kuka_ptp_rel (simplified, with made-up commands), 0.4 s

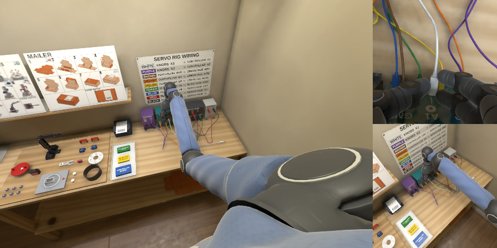R joints 36 5 21 67 -12 -102 -83, 931 -430 108, 4 10 -99, 26 96 11, 7, tips 0 -17 176, 15 13 178, -15 12 177. Torso joints 926. Base. Head -34 45. Camera 126 -51 944, 59 -39 -71, -55 -83 0

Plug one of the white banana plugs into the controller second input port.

PTP_REL {A1 1.32, A2 0.58, A3 -0.37, A4 -2.45, A5 0.03, A6 1.04, A7 0.17}
GRIP(0.0)
